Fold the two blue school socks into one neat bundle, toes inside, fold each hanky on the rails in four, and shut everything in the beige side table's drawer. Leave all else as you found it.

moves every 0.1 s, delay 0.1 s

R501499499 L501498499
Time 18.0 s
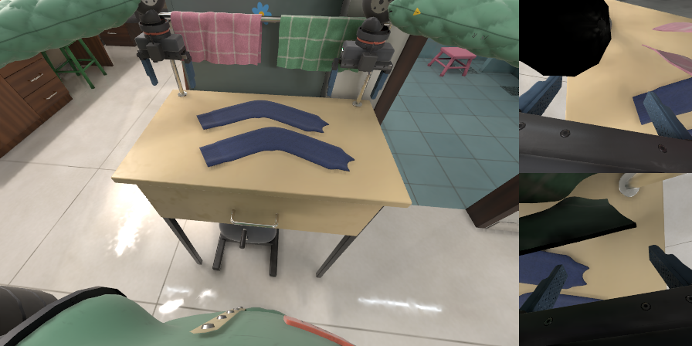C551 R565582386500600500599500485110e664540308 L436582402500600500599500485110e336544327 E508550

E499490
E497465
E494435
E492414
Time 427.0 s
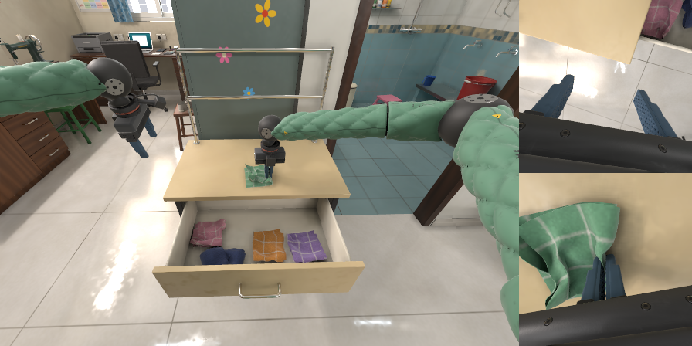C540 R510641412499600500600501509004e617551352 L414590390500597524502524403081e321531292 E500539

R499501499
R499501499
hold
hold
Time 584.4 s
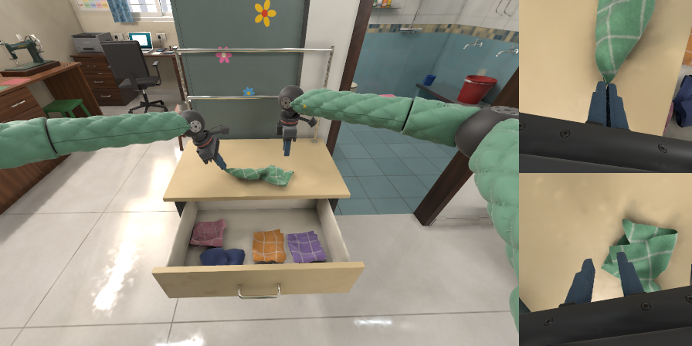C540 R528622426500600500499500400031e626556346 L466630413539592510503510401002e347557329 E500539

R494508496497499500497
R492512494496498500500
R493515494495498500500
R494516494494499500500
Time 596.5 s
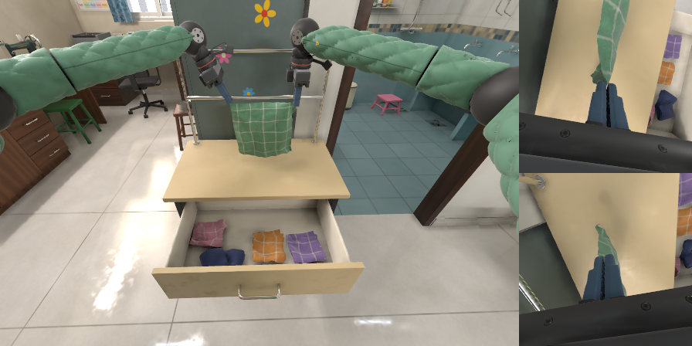C540 R535578440500600505502505400001e623537346 L474574439544590504503502400002e366537342 E500539

R500507497503500500500 L501508497503499500500
R501510489504500500500 L501510489504498501500
R501513484504500501500 L501512484504498500500
R501513481504500501500 L501513481503498500500
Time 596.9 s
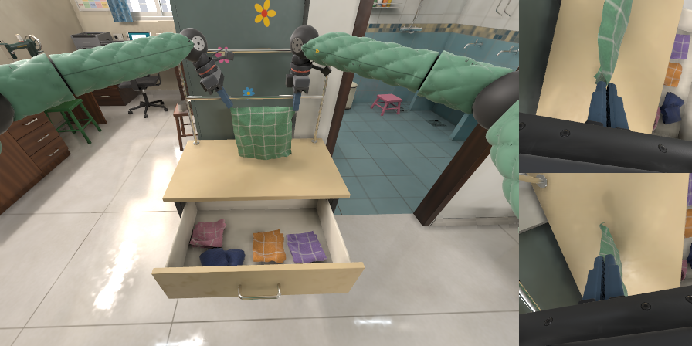C540 R535583437500600510502510400001e627539344 L474579436544590509505507400002e362539339 E500539

R501513481503500500500 L501513482503498500500e493507496
R501512483503500500500 L501512482503499500500e494504496
R500512483503500500500 L501511482503499500500
R501510482503500500500e508508496 L500510482502499500500
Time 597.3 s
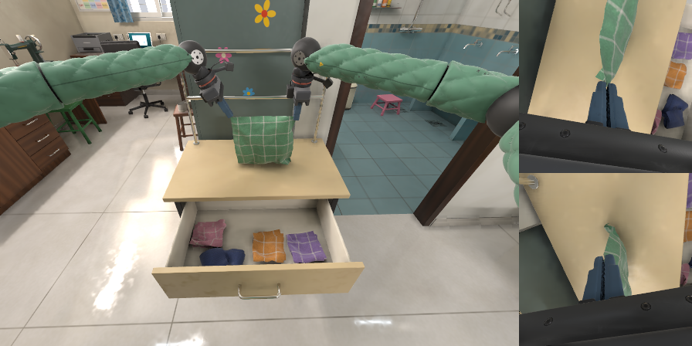C540 R535588430500599514502514401001e633542341 L474585429543589514508511401002e356539336 E500539

R500509482503500500500e506505497 L501509482502499500500
R501509482503500501500 L501509482502499500500
R501510482 L501510482503499500500
R501510482502500500500 L501509482502499500500
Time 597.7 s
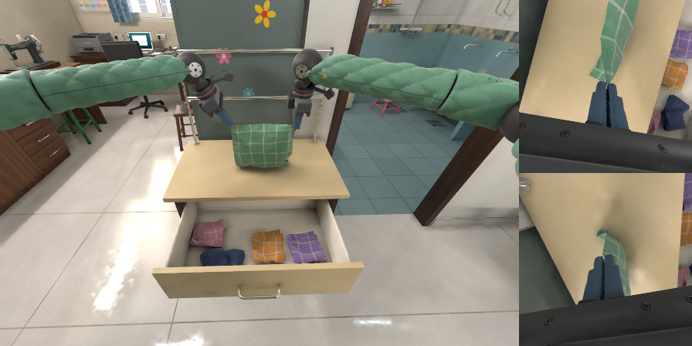C540 R535593423499598518502518402001e638543338 L475590422543588517509515402002e352541333 E500539

R501510482502500500500 L500510482502499500500
R501510482 L501510482
R500510482 L501510482
R501511482 L501510482
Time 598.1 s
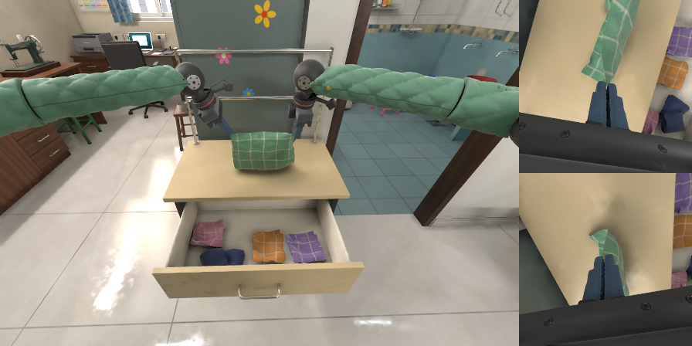C540 R535598416499598520502520402001e642546336 L475594415543588519510517402002e348543330 E500539

R501511482 L501511481
R501510482 L501511482e500505500
R500511482 L501511483
R501512483499500500500 L501511483499501500500
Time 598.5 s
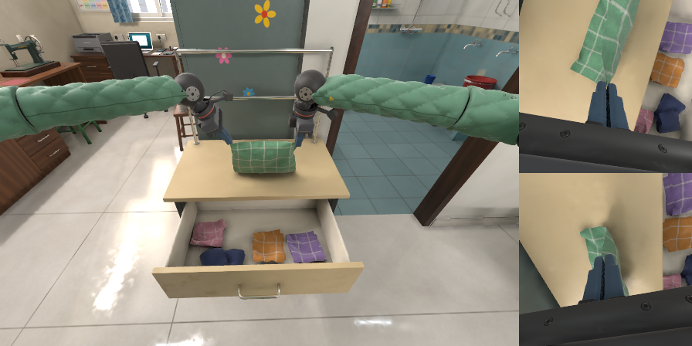C540 R535603409499598520502520402001e645548333 L475599408543588519510517402002e345544327 E500539

R501512484497500500500e499505501 L501512483497501500500
R501514484496500500500 L500513484496502500500
R500514485495500500500 L500514485496502500500
R500513486495500500500 L501513486496502500500
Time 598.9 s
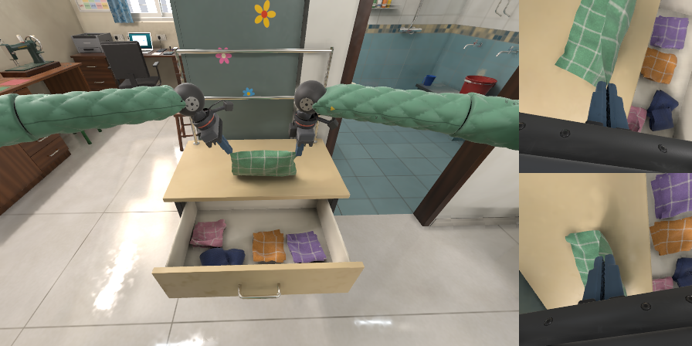C540 R535610403499599515502515401001e646550332 L475605402543589514508512401002e344547326 E500539

R500510488496500500500 L501511488496502500500
R501507491497500500500 L501507491497501500500
R501505494 L501504493
R500502496 L501502496
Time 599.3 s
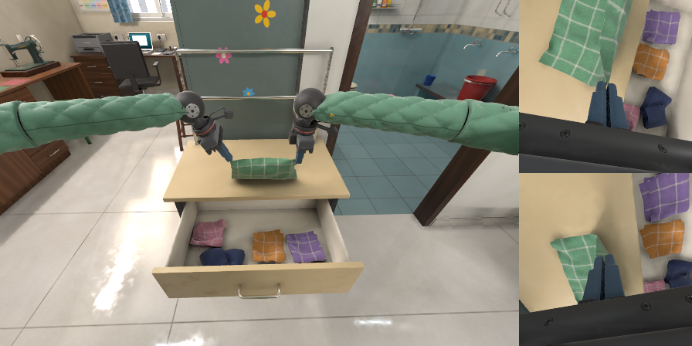C540 R535613399499599510502510401001e646552332 L475609398544589510506508400002e344549326 E500539

hold
hold
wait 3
R501499500499500500500 L500498501499501500500
R501499502 L501499503
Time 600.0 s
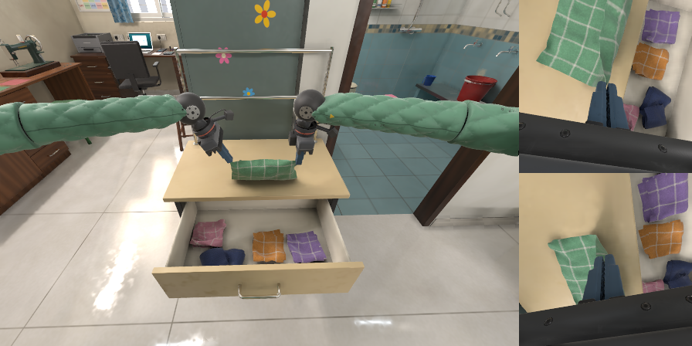C540 R535614399499599510502510401001e646552332 L475610398544589510506508400002e344550326 E500539

R501499506498500499500 L501499507498501500500
R501500508497500499500 L501499510497501500500
R501501510496500500500 L501500512497501500500e514502513
R502501510496500500500 L501501513497502500500
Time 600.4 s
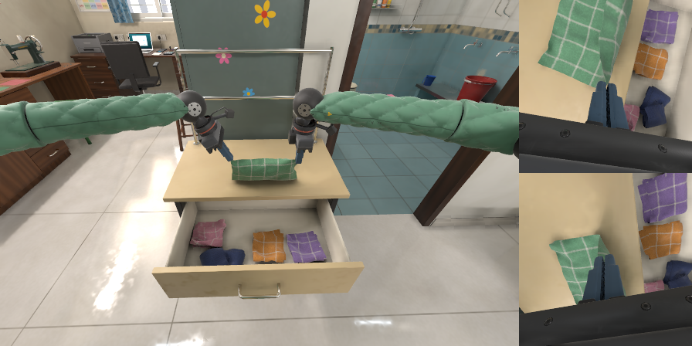C540 R535614402500600506502506400001e644553334 L475610402544590505504504400002e347550329 E500539

R502501511496500500500 L502500514497502500500
R502502510496500500500 L502501514496502500500
R502502511496500500500 L502502514496501500500
R502502511496500500500 L502503513496502500500
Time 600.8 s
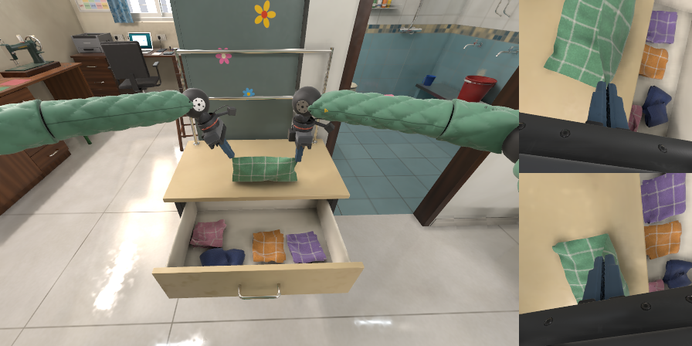C540 R536616407500600500502500400001e641554336 L476611408544590499501499400002e351552333 E500539

R501503510496500499500 L502503513497502500500
R501503509496500499500 L501503513497502500500
R501503509495500500500e490505507 L502503512496502500500e518506514
R502504509495500500500 L502504512496502500500e519507515
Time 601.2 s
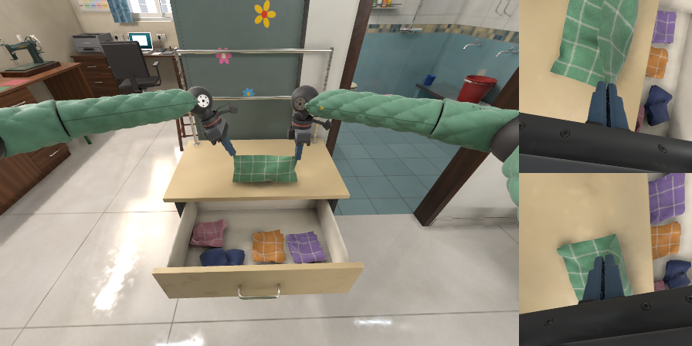C540 R537618411501600494502494400001e638555339 L477614413544590493498493400002e356554337 E500539

R502506509495500500500 L502506512496502500500e519508515
R502507508495500500500 L502508512496502500500
R502508508495500500500 L501508511495502500500
R502507508496500500500 L502509511495502500500
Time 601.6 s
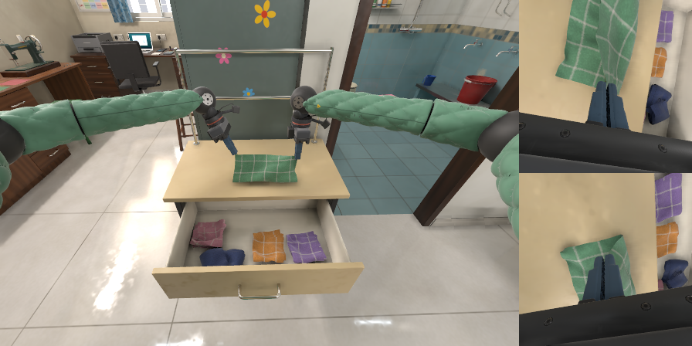C540 R538621415500599486502486401001e634556341 L477617419544589486495487401002e361556341 E500539

R501508508496500499500 L502510510496502500500
R501508507495500499500 L502510510496502500500
R501509507495500500500 L501510510496502500500
R502509507495500500500 L501511510496502500500
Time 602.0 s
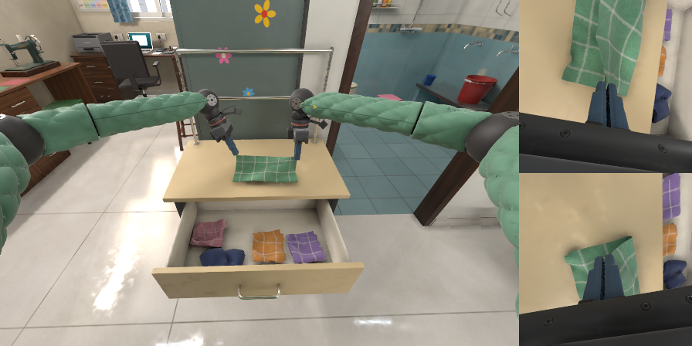C540 R538625419501598479502479402001e630559344 L478621424543588478492480402002e367559344 E500539

R502509507495500500500 L502511509496502500500
R501509506495500500500 L502510508496502500500
R502510507496500500500 L501511508496502500500e524510513
R501509506496500500500 L501511507496502500500
